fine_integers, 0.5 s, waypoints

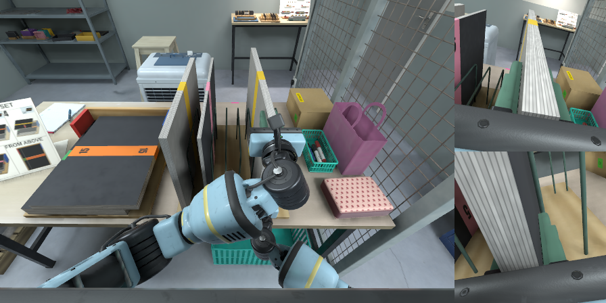R 528 -104 99, 100 0 0, 0 -100 0, 20. L 526 -105 389, 100 0 1, 0 -100 0, 20. Base. Head 0 45. Camera 114 0 673, 71 0 -70, 0 -100 0
52810,-10429,9858,-22158,46,-22261,1995,52622,-10483,38909,-22113,36,-22315,1995,0,0,0,11,7799

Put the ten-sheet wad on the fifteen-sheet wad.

53259,-10433,31053,-20859,58,-23357,21,49454,-10581,59034,-21057,16,-23323,0,-24,-2,0,-8,7798
